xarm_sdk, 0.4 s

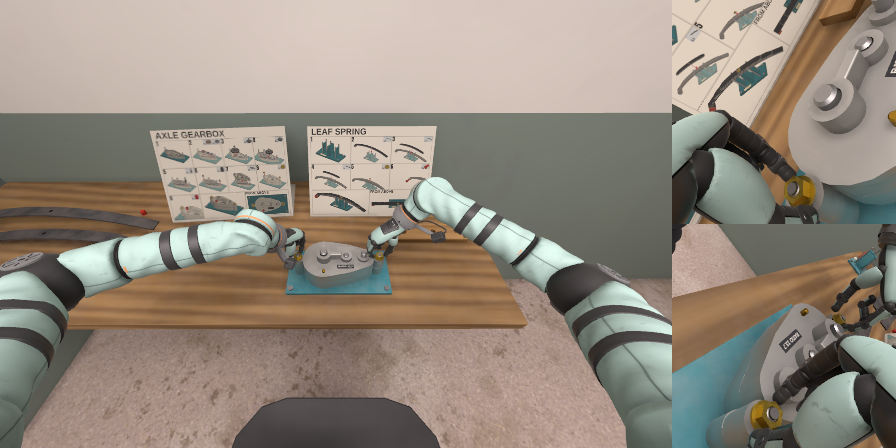R 489 -115 87, 0 -1 -100, -16 99 -1, 14, tips 13 21 105, 13 58 105, 6 36 62. L 486 104 88, -2 0 -100, -90 43 2, 14, tips 13 -21 104, 13 -55 105, 6 -38 53. Base. Head 0 41. Camera 122 0 589, 69 0 -73, 0 -100 0
right.set_servo_cartesian([488.6, -115.3, 87.1, -179.4, 0.1, -170.9])
right.set_gripper_position(144)
right.move_thumb(13.1, 20.8, 104.5)
right.move_index(13.0, 57.8, 105.5)
right.move_middle(5.5, 36.1, 62.4)
left.set_servo_cartesian([485.7, 103.8, 87.7, 179.1, -0.5, -115.2])
left.set_gripper_position(143)
left.move_thumb(12.6, -20.5, 104.4)
left.move_index(13.2, -55.5, 105.1)
left.move_middle(5.9, -37.8, 52.9)
base.move(0.0, 0.0, 0.0)
head.move(0.0, 41.4)

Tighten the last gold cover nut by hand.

right.set_servo_cartesian([489.4, -113.8, 88.3, -179.8, -0.1, -150.4])
right.set_gripper_position(146)
right.move_thumb(13.3, 20.2, 104.6)
right.move_index(12.7, 58.4, 105.5)
right.move_middle(5.5, 36.2, 62.6)
left.set_servo_cartesian([487.9, 103.4, 88.8, 180.2, -0.5, -94.5])
left.set_gripper_position(133)
left.move_thumb(12.6, -19.8, 104.5)
left.move_index(13.1, -53.7, 104.1)
left.move_middle(5.8, -37.9, 52.8)
